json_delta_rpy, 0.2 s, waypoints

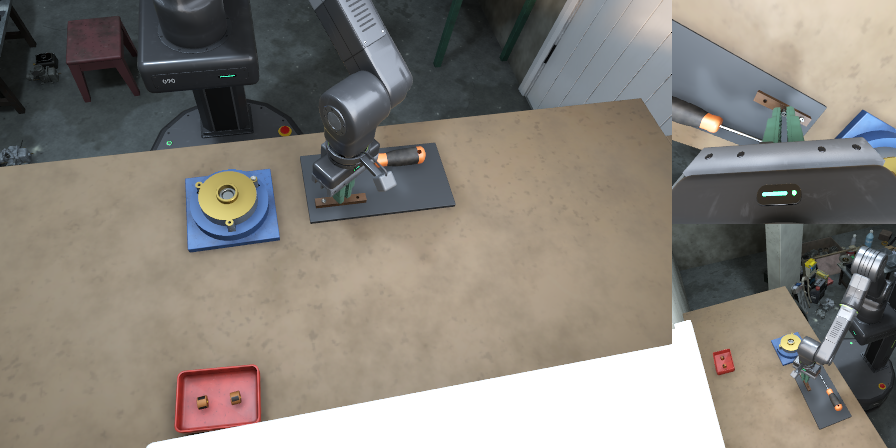R 558 248 41, 0 0 -100, 55 -83 0, 7. Base. Camera 986 120 750, -46 13 -88, 18 98 6

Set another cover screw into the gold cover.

{"arm": {"position": {"x": 1.7, "y": -13.9, "z": 22.3}, "rotation": {"roll": -0.1, "pitch": 0.1, "yaw": 13.4}, "grip": 0.00}, "base": {"forward": -0.1, "left": -0.1, "turn_left": 0.0}}
